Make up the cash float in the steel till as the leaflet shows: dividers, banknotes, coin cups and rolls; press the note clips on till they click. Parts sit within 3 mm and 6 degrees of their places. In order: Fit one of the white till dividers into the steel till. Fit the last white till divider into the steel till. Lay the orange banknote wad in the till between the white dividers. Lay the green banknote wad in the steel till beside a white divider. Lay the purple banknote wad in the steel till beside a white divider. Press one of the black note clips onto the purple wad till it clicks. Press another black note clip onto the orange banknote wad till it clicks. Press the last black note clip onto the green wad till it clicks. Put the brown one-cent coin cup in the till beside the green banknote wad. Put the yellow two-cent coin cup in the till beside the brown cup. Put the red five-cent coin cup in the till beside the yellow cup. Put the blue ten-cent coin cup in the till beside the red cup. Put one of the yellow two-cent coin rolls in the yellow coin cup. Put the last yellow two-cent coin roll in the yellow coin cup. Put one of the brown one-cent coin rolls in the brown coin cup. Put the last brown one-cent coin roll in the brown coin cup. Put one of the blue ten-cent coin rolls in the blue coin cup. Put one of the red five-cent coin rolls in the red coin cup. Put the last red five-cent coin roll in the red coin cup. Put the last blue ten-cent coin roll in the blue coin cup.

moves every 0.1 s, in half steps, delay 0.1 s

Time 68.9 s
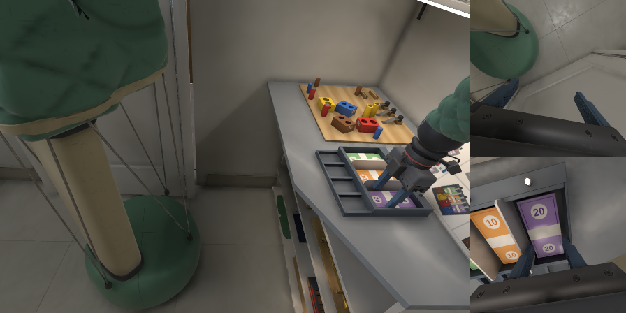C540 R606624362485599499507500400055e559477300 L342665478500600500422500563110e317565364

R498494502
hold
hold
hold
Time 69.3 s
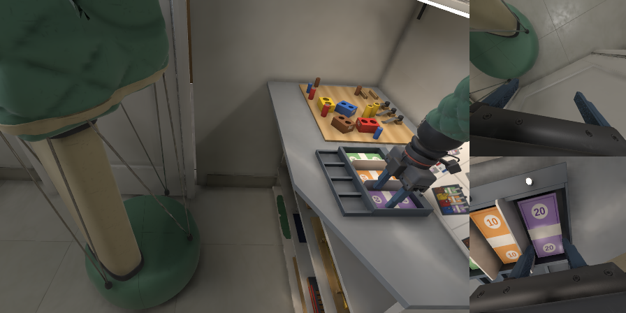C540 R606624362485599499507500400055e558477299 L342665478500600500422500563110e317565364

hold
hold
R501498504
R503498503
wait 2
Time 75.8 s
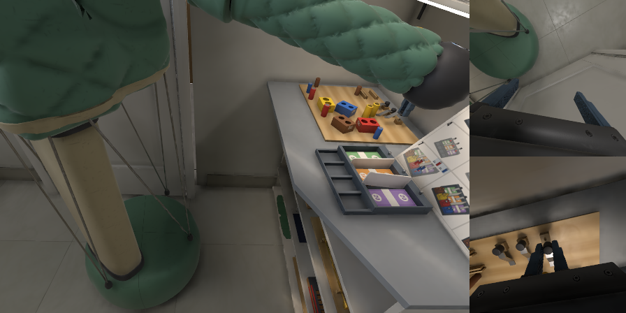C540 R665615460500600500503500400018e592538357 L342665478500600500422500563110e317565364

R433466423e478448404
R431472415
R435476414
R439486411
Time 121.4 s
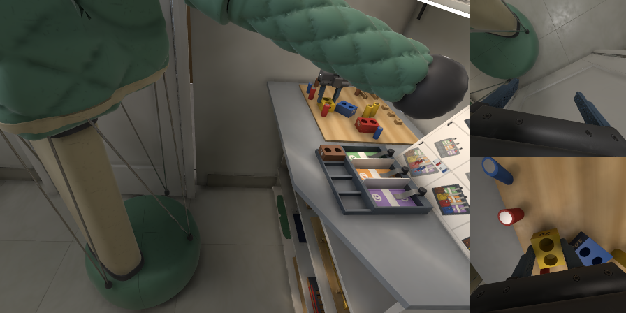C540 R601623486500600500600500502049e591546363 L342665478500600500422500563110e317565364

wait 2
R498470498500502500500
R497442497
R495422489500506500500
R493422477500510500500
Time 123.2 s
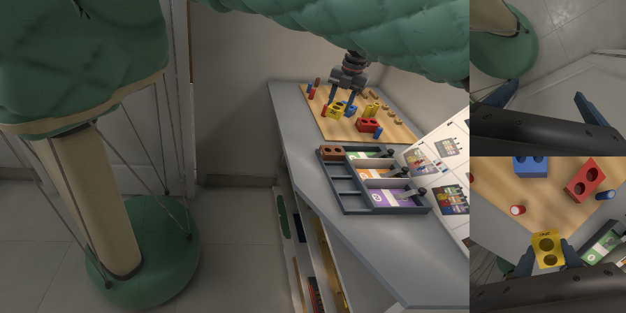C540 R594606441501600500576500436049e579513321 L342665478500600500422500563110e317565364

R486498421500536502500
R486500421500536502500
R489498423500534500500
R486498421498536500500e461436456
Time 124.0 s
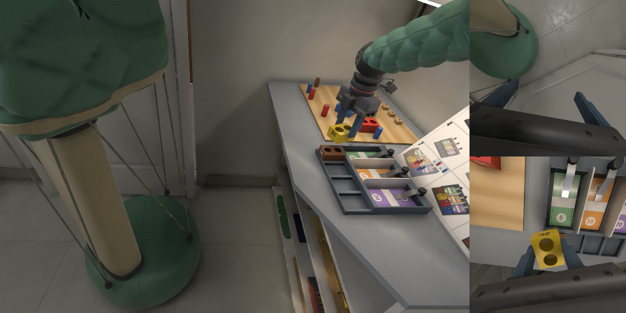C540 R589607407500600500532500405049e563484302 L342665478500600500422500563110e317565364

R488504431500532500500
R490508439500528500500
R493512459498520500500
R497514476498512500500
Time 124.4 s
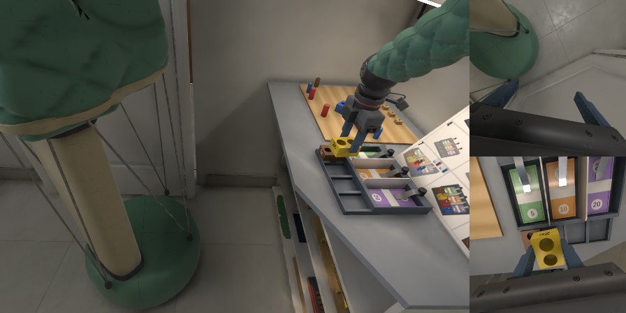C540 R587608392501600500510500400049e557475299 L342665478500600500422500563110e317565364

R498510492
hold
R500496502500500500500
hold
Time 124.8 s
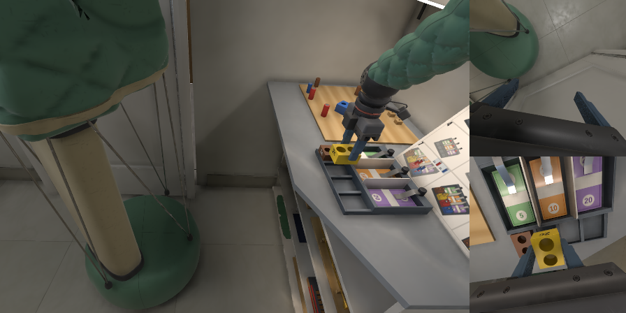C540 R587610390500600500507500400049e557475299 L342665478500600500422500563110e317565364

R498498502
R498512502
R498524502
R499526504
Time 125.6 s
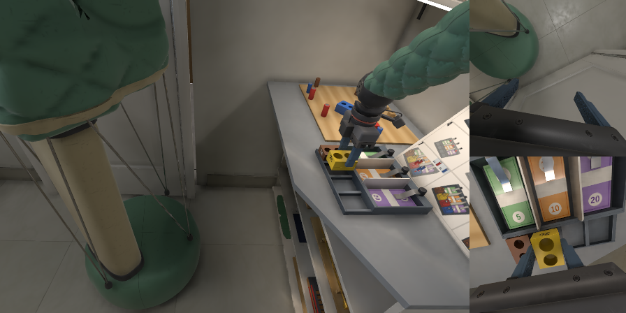C540 R587619391500600500507500400049e562481302 L342665478500600500422500563110e317565364

R500518502
hold
hold
hold
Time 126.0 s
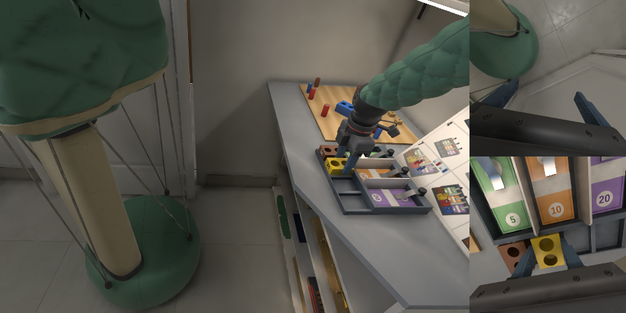C540 R587624390500600500507500400049e563483302 L342665478500600500422500563110e317565364

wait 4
R500500502
hold
hold
R500498502500500500510
R500498502500500500503
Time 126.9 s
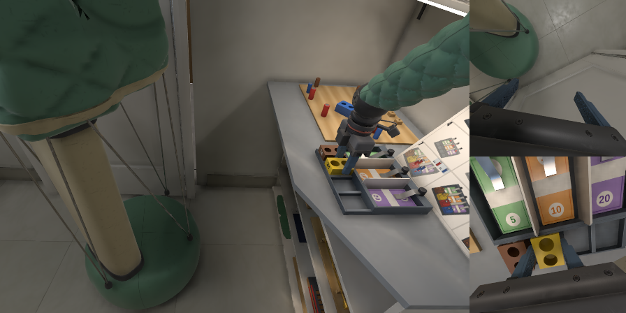C540 R587624390500600500506500400049e563483302 L342665478500600500422500563110e317565364

hold
hold
hold
R498498502
hold
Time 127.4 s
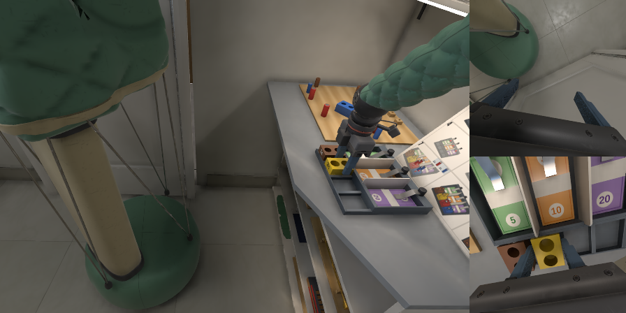C540 R587624391500600500506500400052e563483302 L342665478500600500422500563110e317565364

hold
hold
R501470506e490492492
R507446513e482482484
R522444532500502500500
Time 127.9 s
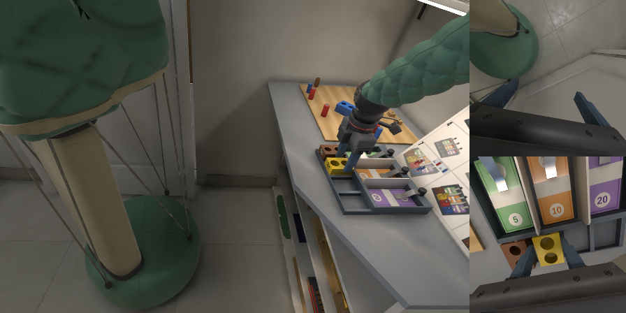C540 R588618392500600500506500400052e561481301 L342664478500600500422500563110e317565364

R535458554500502500509
R549476573500502500500
R559492581500502500500
R563496586500504500500
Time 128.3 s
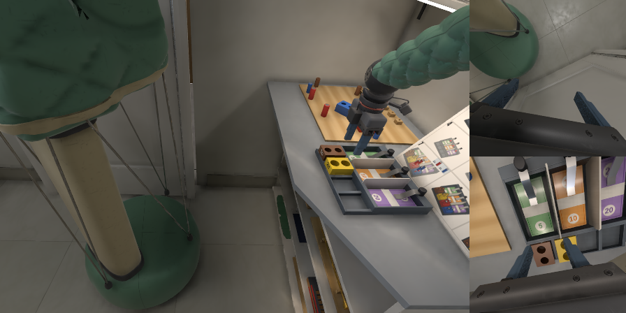C540 R598613405500600500505500400061e566490305 L342665478500600500422500563110e317565364

R561496587
R558496585500502500500
R558496583500504500500
R558496585
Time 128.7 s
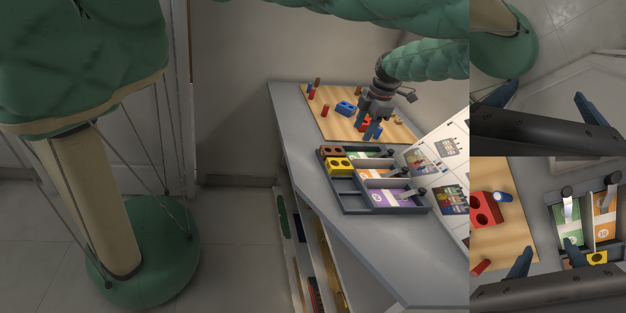C540 R612612424499600500502500400061e576506315 L342665478500600500422500563110e317565364

R558498583500502498500
R558498583500504498500
R554498576
R546500566e525546556
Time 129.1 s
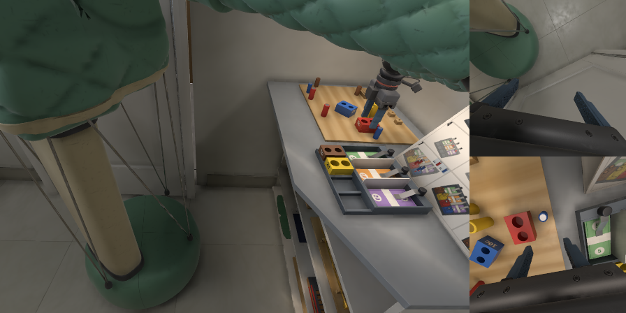C540 R624613441499600500500500400061e583521329 L342665478500600500422500563110e317565364

R536504551502502498500e521530548
R524504535e514522534
R513502522
R504500509
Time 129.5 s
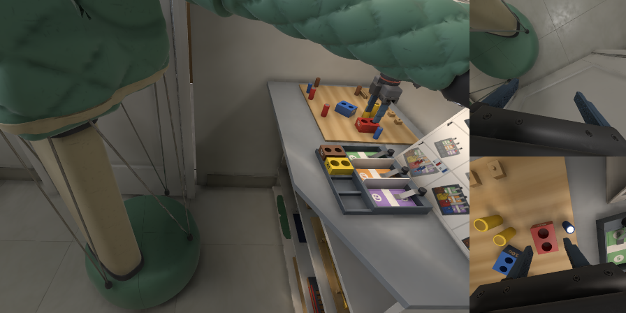C540 R631614450500600500499500400061e587526337 L342665478500600500422500563110e317565364

hold
hold
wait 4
R496494499
hold
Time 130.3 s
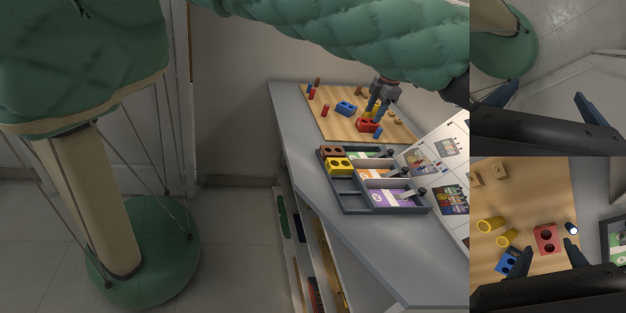C540 R631614450500600500499500400061e587527337 L342665478500600500422500563110e317565364

R498496498
hold
R498498500
R496504501
R496512501498500500500
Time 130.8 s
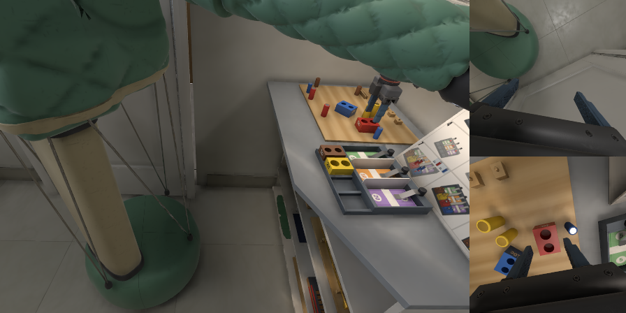C540 R631615450500600500499500400061e587527337 L342665478500600500422500563110e317565364

R498528500
R498538500
R498530498
R498514498
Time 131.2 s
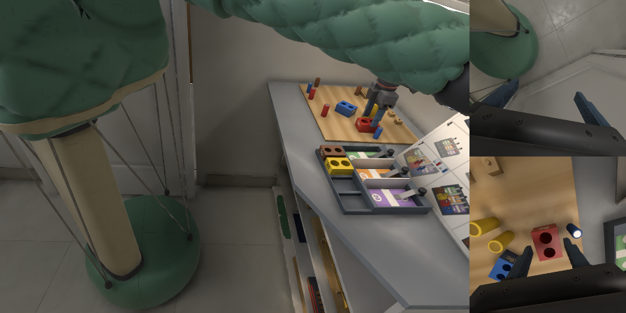C540 R631622450500600500499499400061e587530339 L342665478500600500422500563110e317565364

R498502500
hold
R498496500500500500460
R498496500500500500460
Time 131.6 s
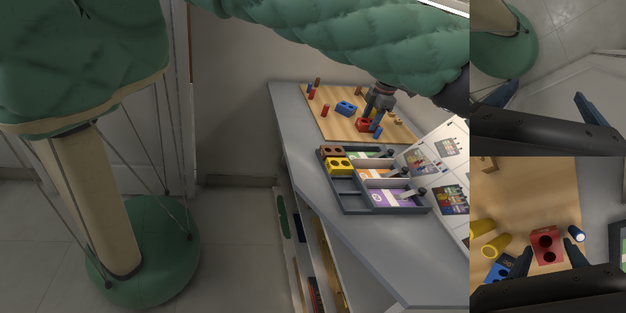C540 R631623450500600500499500400061e587530339 L342665478500600500422500563110e317565364

R498498500500500500460
R498496498500500500460
R498496498500500500490
R498496500500500500490
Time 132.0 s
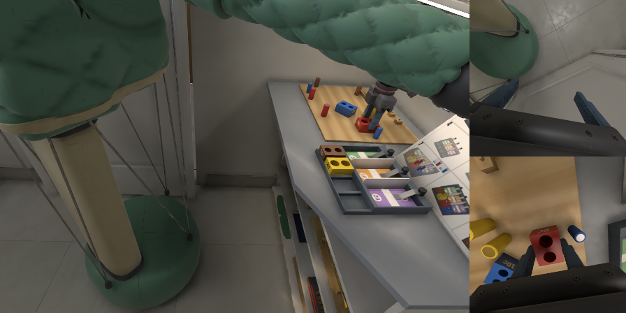C540 R631623450499600500499500400049e587530339 L342665478500600500422500563110e317565364

R498496500500500500490
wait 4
R496472499
R493444495
R488428484
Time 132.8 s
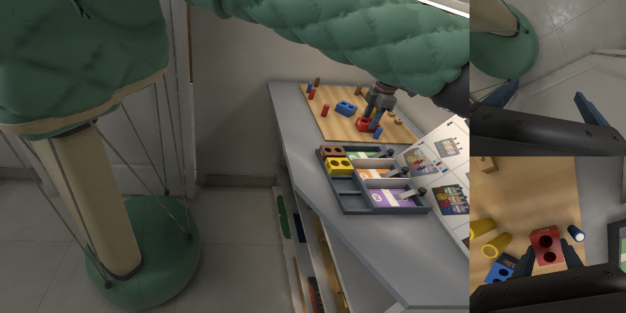C540 R631620450499600500499500400049e587528337 L342665478500600500422500563110e317565364

R481426471
R469446452
R458472434500498500500
R451488419
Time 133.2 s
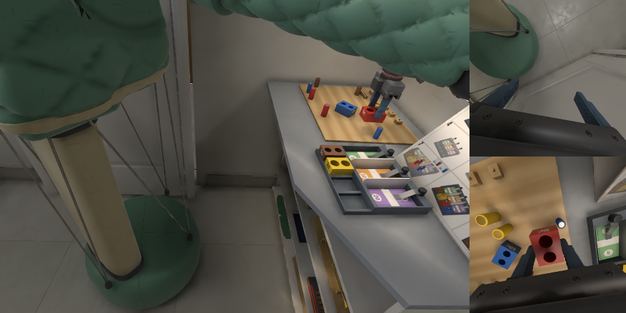C540 R626608442500600500499500400049e582518327 L342665478500600500422500563110e317565364

R448494415500498500500
R445496412500496500500
R446496414
R446498414500498502500
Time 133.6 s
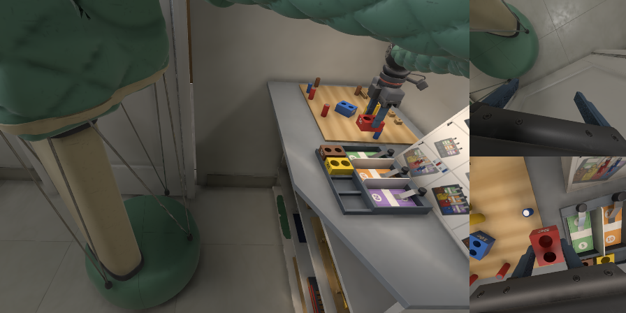C540 R615607423501600500502500400049e574502313 L342665478500600500422500563110e317565364

R448498413500498502500
R447498412500496500500e450426450
R448496413e449432456
R448496413500498500500
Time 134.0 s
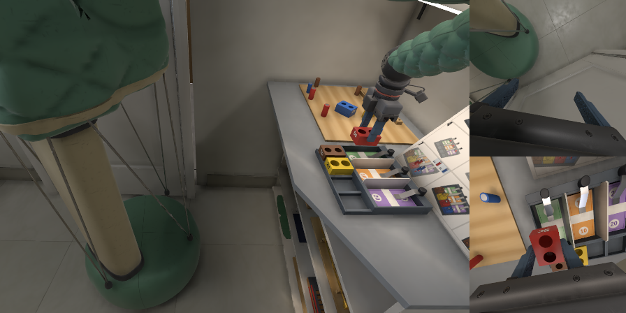C540 R603607405501600500504500400049e563486302 L342665478500600500422500563110e317565364

R445498412
R449498419500498502500
R454498424500498500500
R460504433498498500500
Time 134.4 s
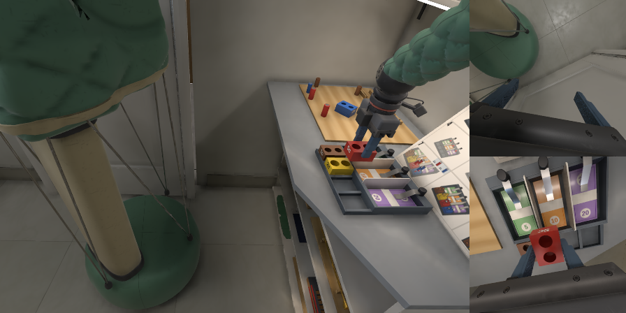C540 R592607386500600501505501400049e552471296 L342665478500600500422500563110e317565364

R468508450498498500500e475472489
R478512468e486488491
R488512482
R495508495
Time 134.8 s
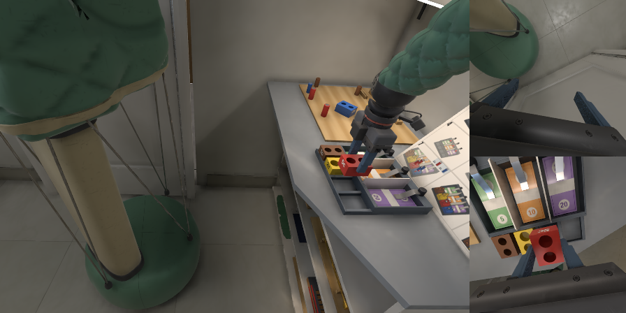C540 R586609376500600500506500400049e549466294 L342664478500600500422500563110e317565364

hold
hold
hold
hold
hold
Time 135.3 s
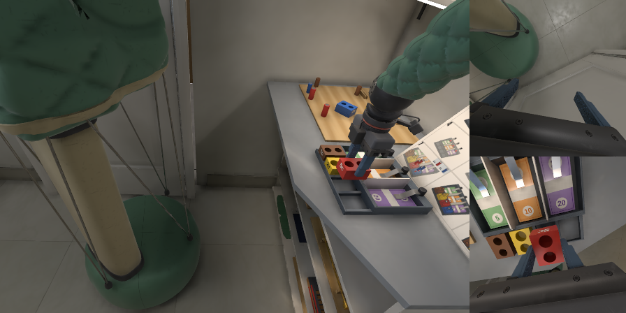C540 R586610375500600500506500400049e549467294 L342665478500600500422500563110e317565364

R503498503
R503500505
hold
hold
R498496502
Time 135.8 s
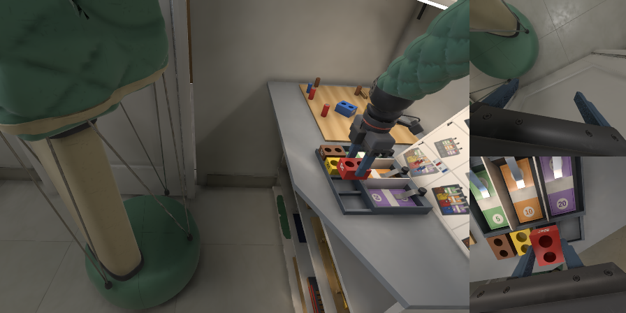C540 R586610375500600500506500400049e549467295 L342665478500600500422500563110e317565364

R498498502
R498510500
R498522500
R498524500
R498524500
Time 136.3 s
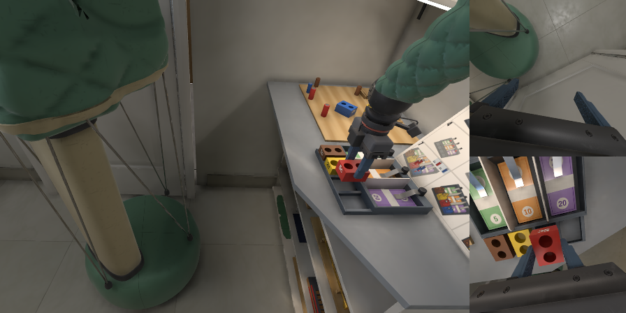C540 R586614375500600500506500400049e551469295 L342665478500600500422500563110e317565364

R500536502
R500548502
R498536502
R499516504
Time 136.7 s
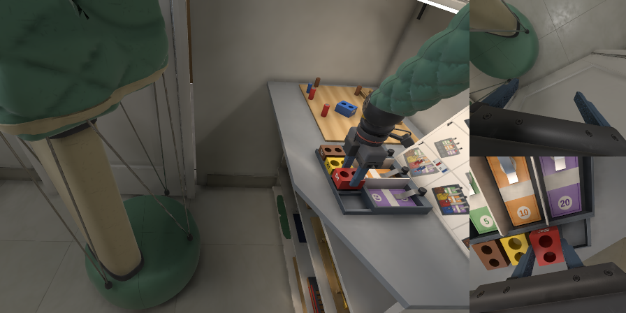C540 R586622375500600500506500400049e555474297 L342665478500600500422500563110e317565364

R500502502
hold
hold
hold
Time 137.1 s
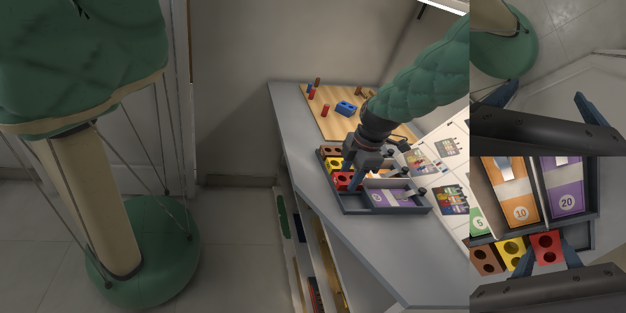C540 R586624375500600500506500400049e556475298 L342665478500600500422500563110e317565364

R500498502500500500510
R500498502500500500503
hold
hold
hold
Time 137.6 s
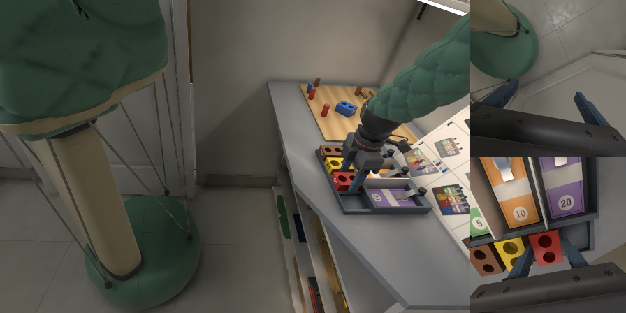C540 R586624375500600500506500400052e556474298 L342665478500600500422500563110e317565364

R499498504
hold
hold
hold
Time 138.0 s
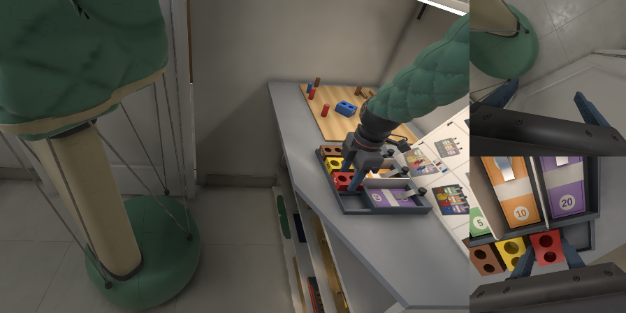C540 R586624375500600500506500400052e556475298 L342665478500600500422500563110e317565364

R501472506
R503446514500502500500
R511444539500510500500
R517462566500516500514e510528500
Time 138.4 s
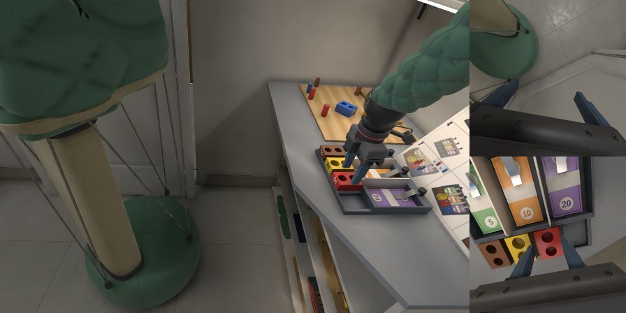C540 R587615379500600500503500400052e554472297 L342665478500600500422500563110e317565364

R528478586500520500500
R532490595500524500500
R534496603500526502500
R532498605500526500500
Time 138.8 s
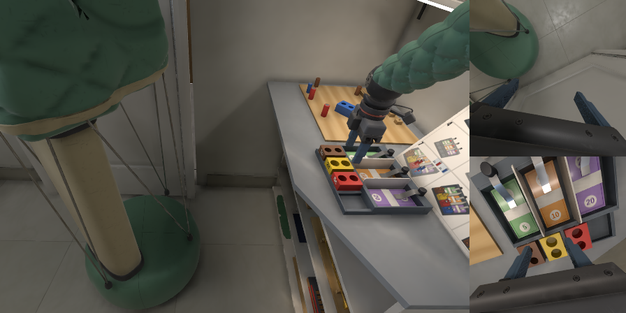C540 R594613398500600500486500401066e562485301 L342664478500600500422500563110e317565364

R531498600500524498500
R530500604500526500500
R531502602500526500500
R531502600500524500500
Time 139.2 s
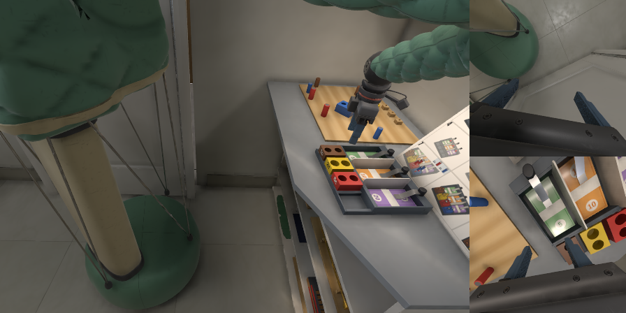C540 R601613420500600500467500406066e573502312 L342665478500600500422500563110e317565364

R531500602500524498500
R531502600500526498500
R531502600500526500500
R531500600502524500500e535564574
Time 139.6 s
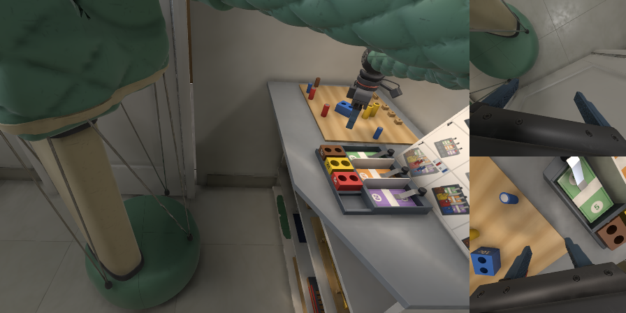C540 R607614439500600500452500413066e580515322 L342665478500600500422500563110e317565364

R530500598502524498500e531558575
R530498598500524498500e531554581
R528500598500524500500e527554584
R527498592500524498500
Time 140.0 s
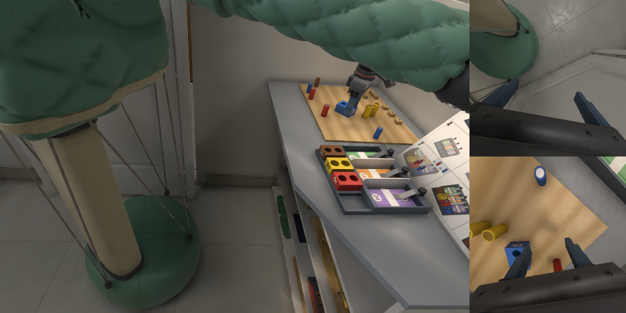C540 R615615463499600500435499424066e589531344 L342665478500600500422500563110e317565364

R522498577500520498500
R518498560502514498500
R511498541502510500500
R506496527502508500500
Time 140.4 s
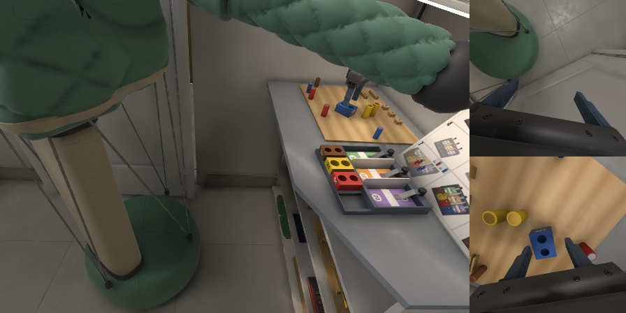C540 R620615477499600500426500433066e592538356 L342665478500600500422500563110e317565364

R503496514
hold
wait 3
R496496499
R493494497
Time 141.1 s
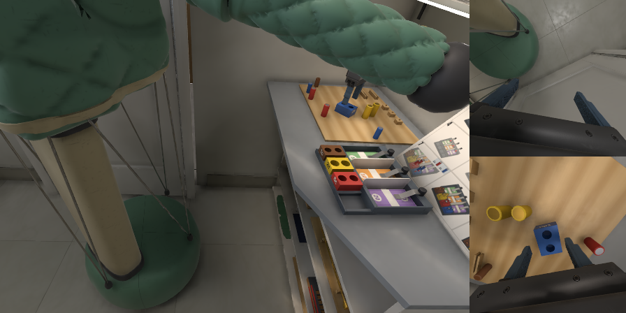C540 R620615479500600501425500434066e592539358 L342665478500600500422500563110e317565364

hold
hold
hold
R500512500
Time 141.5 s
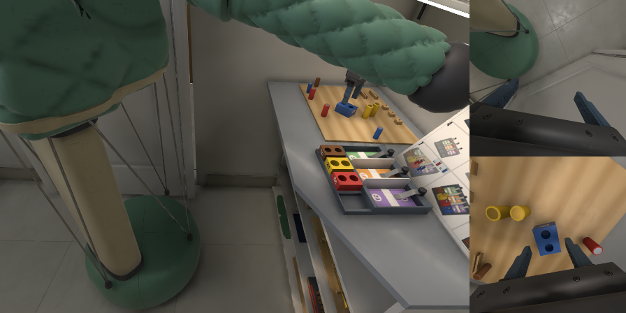C540 R620615478500600501425500434066e592539358 L342665478500600500422500563110e317565364

R500526500498500498500
R498530500
R498524498
R498518498
